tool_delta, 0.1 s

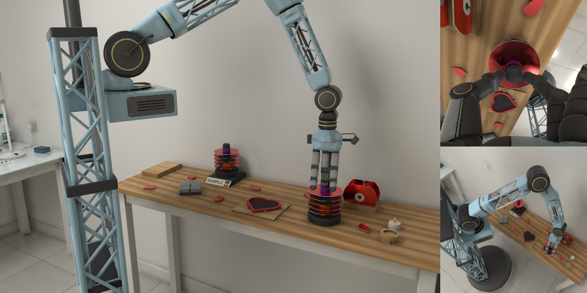R 352 444 1223, 0 100 0, -33 0 -95, 32, tips 0 -28 176, 30 121 160, 0 27 178, -30 121 160. Camera 1403, -1 25 97, 100 3 0

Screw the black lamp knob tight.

R500500500500500498497t500501500i500503497m500499500r500504496
